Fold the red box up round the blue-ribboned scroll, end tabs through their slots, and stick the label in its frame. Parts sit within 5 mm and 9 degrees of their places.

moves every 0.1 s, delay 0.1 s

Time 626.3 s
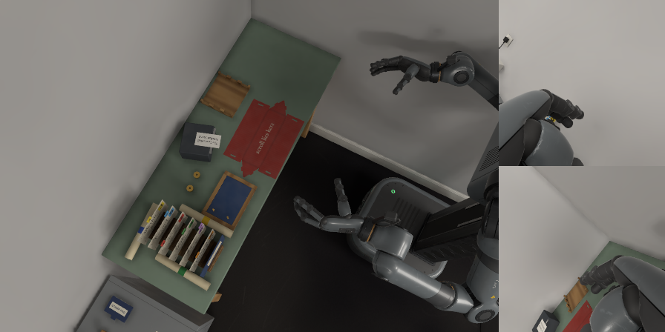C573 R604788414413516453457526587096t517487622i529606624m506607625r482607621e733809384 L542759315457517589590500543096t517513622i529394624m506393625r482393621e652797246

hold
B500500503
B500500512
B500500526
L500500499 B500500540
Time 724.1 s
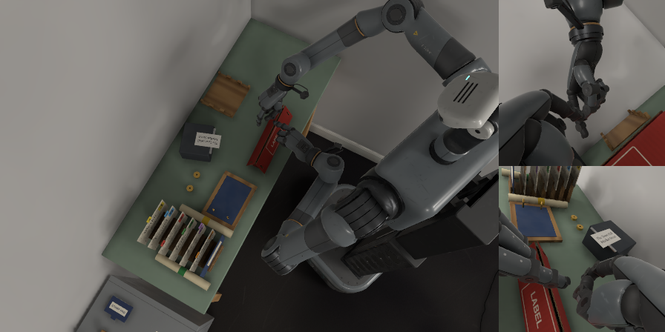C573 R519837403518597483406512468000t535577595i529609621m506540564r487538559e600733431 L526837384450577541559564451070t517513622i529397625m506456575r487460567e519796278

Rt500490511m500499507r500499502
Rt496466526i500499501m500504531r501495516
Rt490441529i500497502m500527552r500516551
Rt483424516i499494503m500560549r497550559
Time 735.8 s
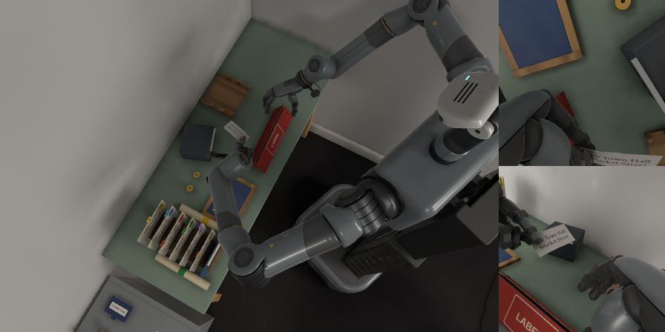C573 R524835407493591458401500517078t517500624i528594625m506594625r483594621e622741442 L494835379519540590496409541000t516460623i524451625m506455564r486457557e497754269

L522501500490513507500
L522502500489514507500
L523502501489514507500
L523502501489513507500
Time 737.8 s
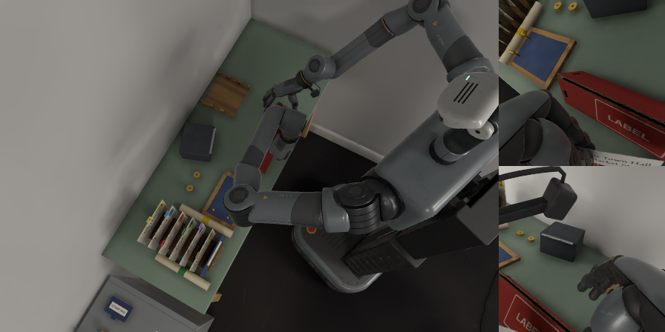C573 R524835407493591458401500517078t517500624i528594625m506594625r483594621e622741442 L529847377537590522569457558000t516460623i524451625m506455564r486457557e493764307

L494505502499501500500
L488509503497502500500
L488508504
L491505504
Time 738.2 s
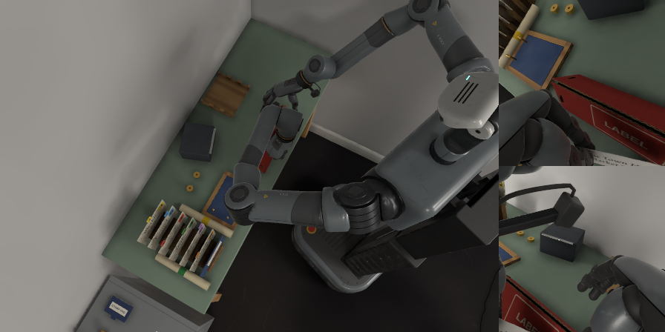C573 R524835407493591458401500517078t517500624i528594625m506594625r483594621e622741442 L525850378538591519570458558000t516460623i524451625m506455564r486457557e493764308

L494503502
L496502501
L497502500
L497502501
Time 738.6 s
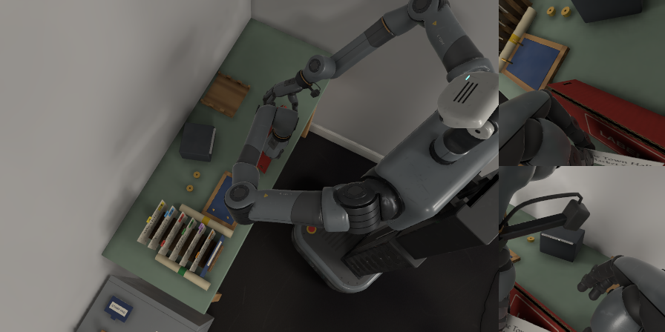C573 R524835407493591458401500517078t517500624i528594625m506594625r483594621e622741442 L523851379538591519570458558000t516460623i524451625m506455564r486457557e493765308

hold
hold
hold
R494515490 Lt504490497
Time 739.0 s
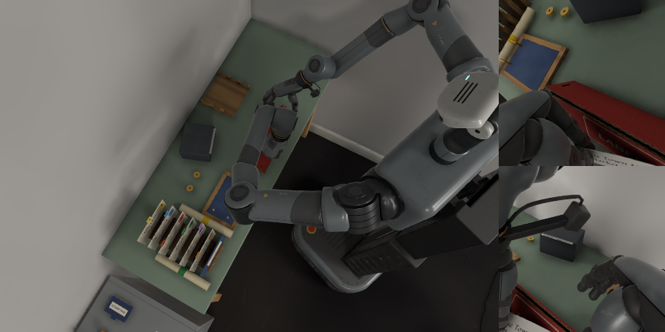C573 R524835407493591458401500517078t517500624i528594625m506594625r483594621e622741442 L522851379538591519570458558000t516460623i524451625m506455564r486457557e493765309

R489531481 L500499500
R488539478
R488537480
R492532484
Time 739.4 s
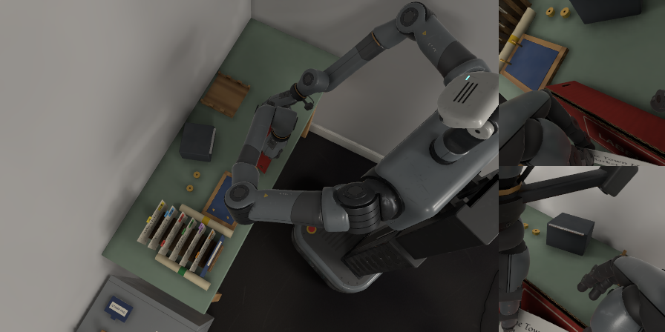C573 R519850398493591458401501517078t517499624i528594625m506594625r483594621e616755438 L522851379538591519570458558000t517460623i524450625m506455564r486457557e493765309

R496524490
R499513495
hold
hold
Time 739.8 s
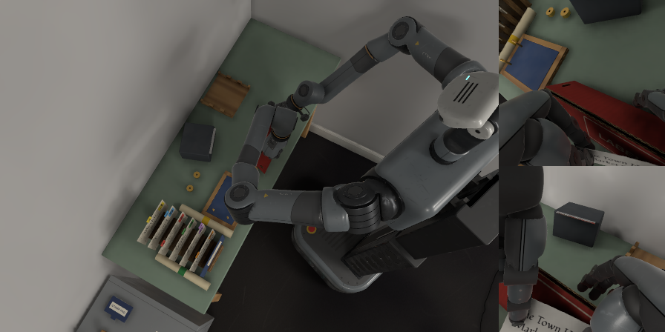C573 R518857395493591458401500517078t517499624i528594625m506594625r483594621e614762435 L522851379538591519570458558000t517460623i524450625m506455564r486457557e493765309

hold
Rt500506500i500496500m500494500r500495500
Rt500512500i499491500m500489500r501489500
Rt500512500i499490500m500488500r501488500
Rt500512500i499490500m500488500r501488500
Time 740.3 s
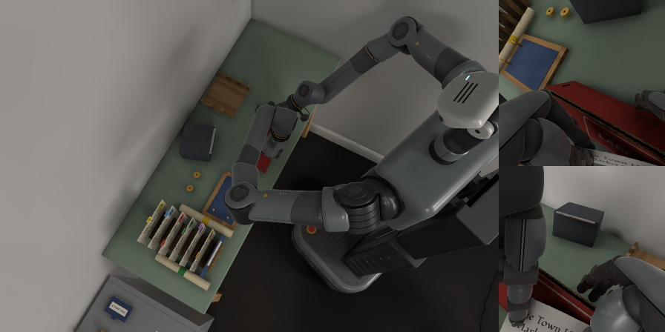C573 R518857395493591458401500517063t517507624i527587625m506586625r484586621e615762435 L522851379538591519570458558000t517460623i524450625m506455564r486457557e493765309

Rt500511500i499490500m500488500r501488500
Rt500510500i499489500m500488500r501488500
Rt500496500i499488500m500501500r501488500
Rt500505499i500497499m500499499r500499500
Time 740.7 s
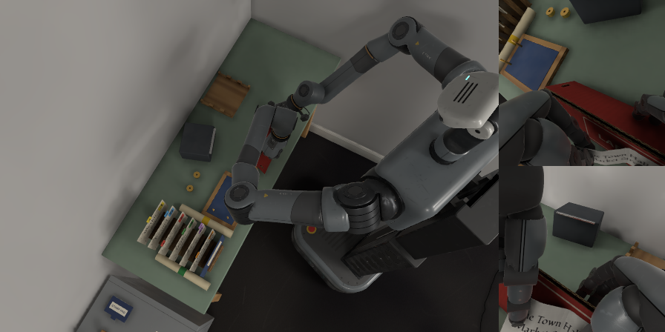C573 R518856395493591458401500517045t517514624i526577625m506576626r485573621e615762435 L522851379538591519570458558000t517460623i524450625m506455564r486457557e493765309

Rt500507499i500500499
Rt500511499i500499499m500496499r500500499
Rr500499500
Rr500499500
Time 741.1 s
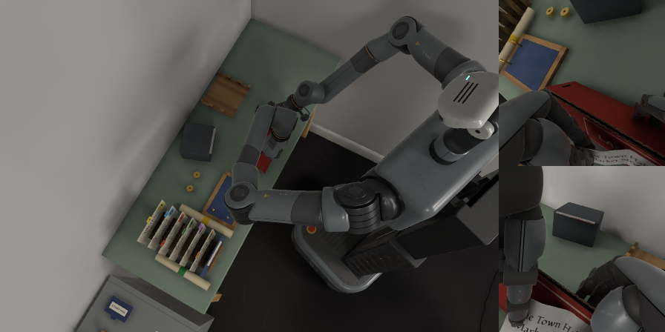C573 R518857395493591458401500517045t517514624i526577625m506576624r485573621e615762435 L523851379538591519570458558000t517460623i524450625m506455564r486457557e493765309

hold
L500500501
L501500503
L502500505t502495498i499505498
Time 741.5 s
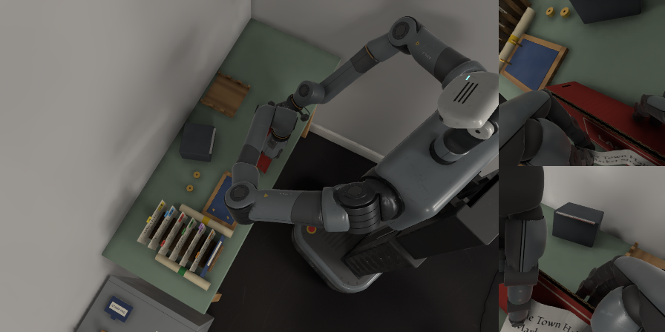C573 R518856395493591458401500517045t517514624i526577625m506576625r485573621e615762435 L523851379538591519570458558000t517460623i524450625m506455564r486457557e493765309

L502500505t501500500i500501500
L501500504500500501500t500501500i500499500
Lt501502500i500498500
Lt501503500i500498500
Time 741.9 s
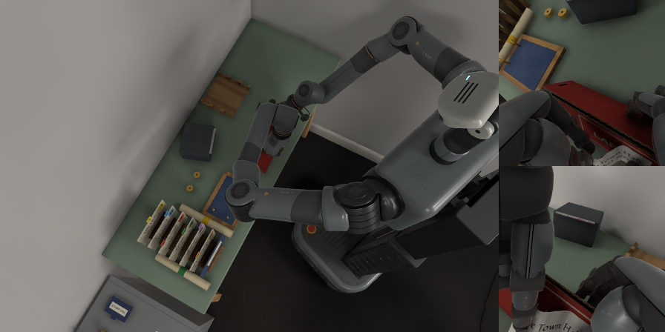C573 R518856395493591458401500517045t517515624i526577625m506576625r485573621e615762435 L523851381537591519570459558000t515461623i524449625m506455564r486457557e494765311

L499501500t501503500i500497500
L499500499t502506500i501492500m500501504r500501504
Lt502507500i501492499m500500506r500502506
L499500499t501504500i501493499m500500506r500502507
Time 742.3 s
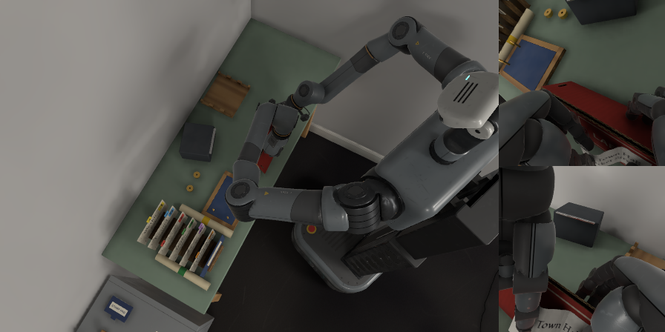C573 R518856395493591458401500517045t517515624i526577625m506576625r485573621e615762435 L523851381537591519570459558002t517467623i525441625m506456567r487458560e494765310

L499500499t500499501m500500506r500501505
L499500499t499497500i500499500m500500505r500500504
Li500501501m500500504r500500502
L499500499i500502501m500500502
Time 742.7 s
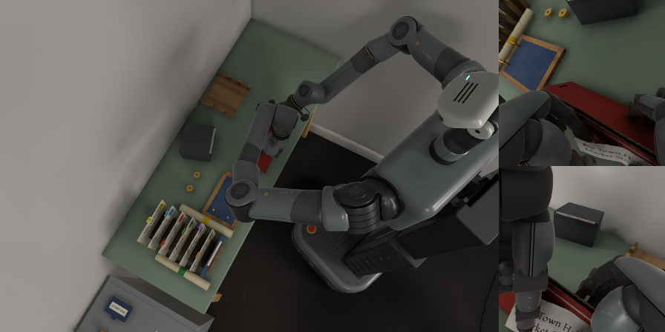C573 R518856395493591458401500517045t517515624i526577625m506576625r485573621e615762435 L523852381537591519570459558003t517466624i525438624m506456573r487459566e494765310

L499500498i500502500
Li500502500
L500500499i500502500
L500500499i500502500
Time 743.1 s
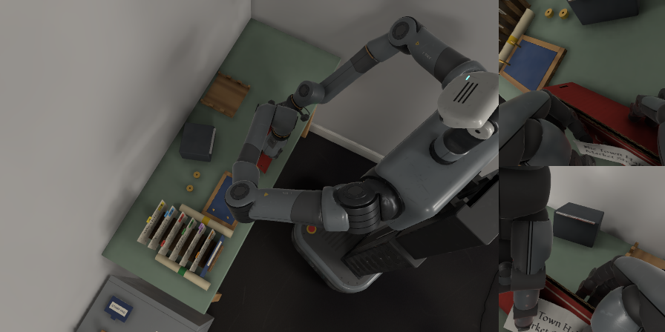C573 R518857395493591458401500517045t517514624i526577625m506576624r485573621e615762435 L522852380537591519570459558001t517465623i525440625m506456574r487460566e494765310

L500500499
L499500499
L499500498
hold
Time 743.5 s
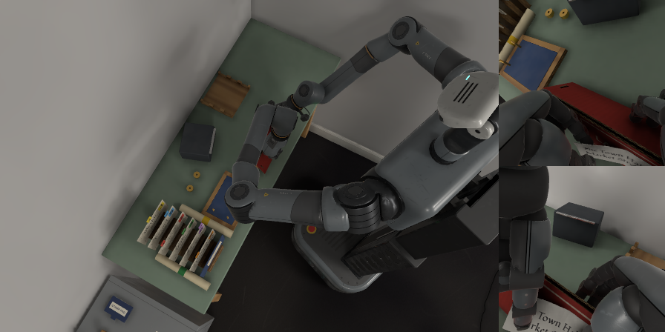C573 R518857395493591458401500517045t517514624i526577625m506576624r485573621e615762435 L522852380537591519570459558000t517465623i524442625m506456574r487460566e494765309

hold
L500499499
L499499498
hold
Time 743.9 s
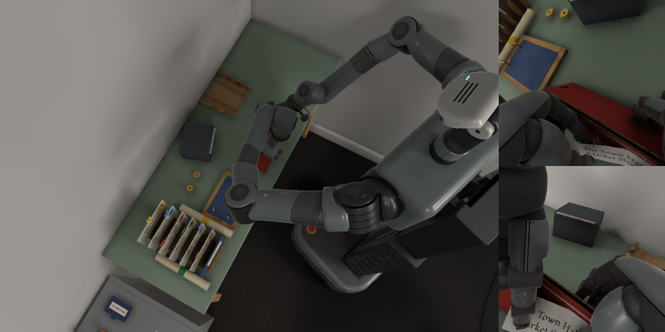C573 R518856395493591458401500517044t518515624i526576625m506575624r485573621e615762435 L522851379537591519570459558000t517465623i524443625m506456574r487460566e493764309

Li500499501
L500500498
Rt497507500
L499500499
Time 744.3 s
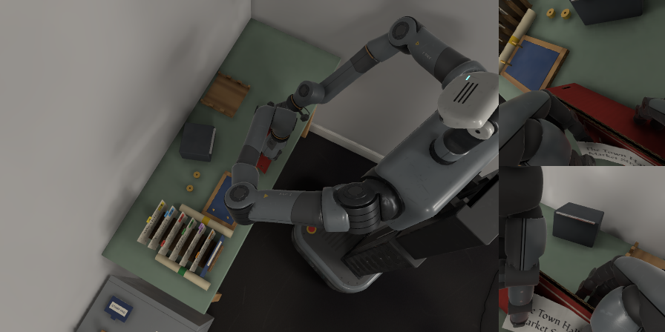C573 R518856395493591458401500517044t518516624i526576625m506575624r485573621e614762435 L522851379537591519570459558000t517465623i524442626m506456574r487460566e493764308

Li500500499
hold
L500500500
L499500499
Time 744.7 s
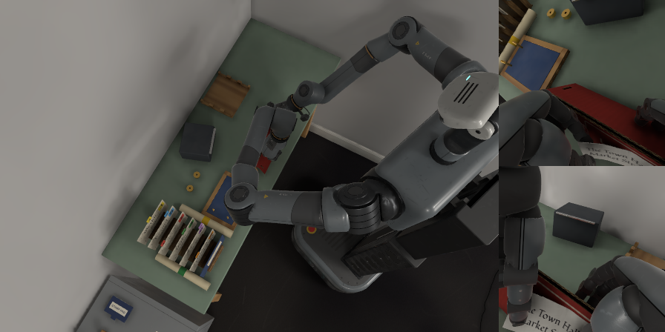C573 R518856395493591458401500517043t518516624i526576625m506575624r485573621e614762435 L522851378537591519570459558000t517465623i524442625m506456574r487460566e493764308

hold
hold
L500500500
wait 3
L499500499
hold
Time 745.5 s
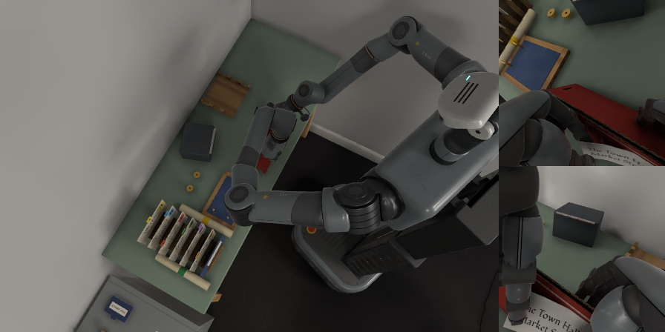C573 R518856395493591458401500517043t518516624i526576625m506575624r485573621e614762435 L521851378537591519570459558000t517465623i525442625m506456574r487460566e493764307

L500500499
Rt497506499i500497500r500498499 L500500499
L499500499
hold
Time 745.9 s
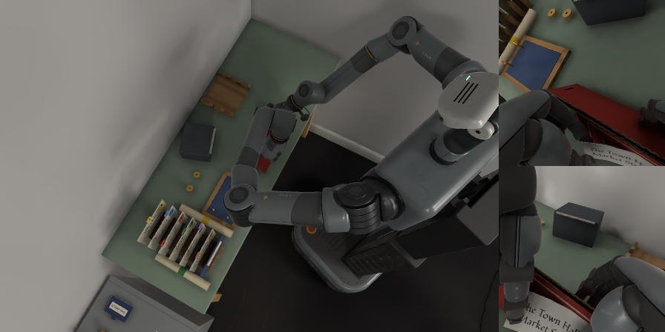C573 R518856395493591458401500517043t518516624i526576625m506575624r485573621e614762435 L521851377537591519570459558000t517465623i525442625m506456574r487460566e493764307

L499500499
Rt497507499r499500500
hold
hold
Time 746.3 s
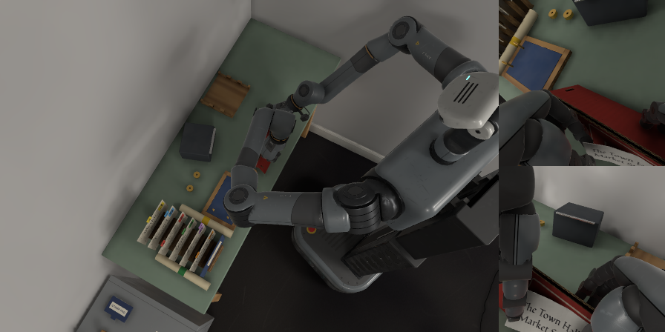C573 R518856395493591458401500517043t517516624i526576625m506575624r485573621e614762435 L521851377537591519570459558000t517465623i525442625m506456574r487460566e493764307

Rt498503500i500499500m500499500
Rt500499500i500499500m500499500
Ri500501500m500501500r500501500
Rt500498500i500502500m500502500r500502500
R500501500t499498500i500503500m500503500r500503500
Rt499497500i500503500m500503500r500503500
Rt499492500i501508500m500508500r499511500
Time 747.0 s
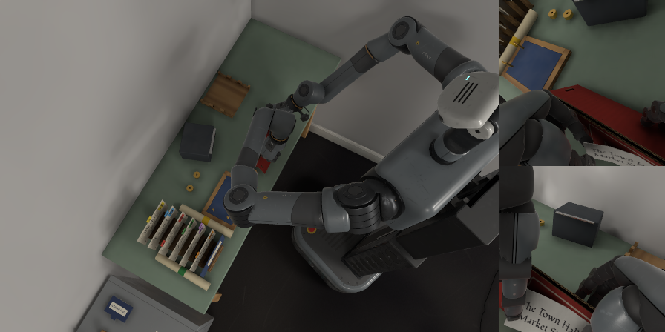C573 R518857395493591458401500517050t518512624i526579625m506578625r485576621e614762435 L521851377537591519570459558000t517465623i525442625m506456574r487460566e493764307

Rt499492500m500508500
Rt500496500r499508500
Rt500500499
hold
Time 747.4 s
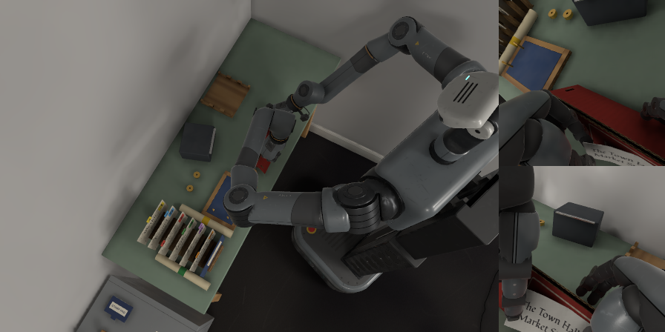C573 R518857395493591458401500517063t517506624i527586625m506586625r484586621e614762435 L521851377537591519570459558000t517465623i525442625m506456574r487460566e493764307

Rt500501500
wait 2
L499500497
Rt500502500i500499500m500498500r500498500 L497500493
Rt500503500i500500499m500499500 L496497488
Rt500509500i500496500m500497500 L497491485
